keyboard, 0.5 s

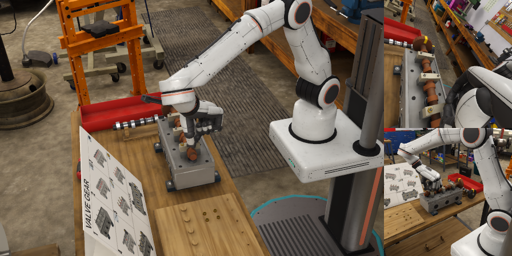R -24 807 1109, 1 100 -2, 45 1 89, 0, tips 24 54 155, 26 79 157, 9 62 97, -14 57 87, -30 57 78. Base. Camera 958, -3 56 83, 100 5 0

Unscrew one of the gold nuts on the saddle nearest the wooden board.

> r1 w3 q58 middle 0 0 -5 ring -1 1 -4 little -1 2 -5
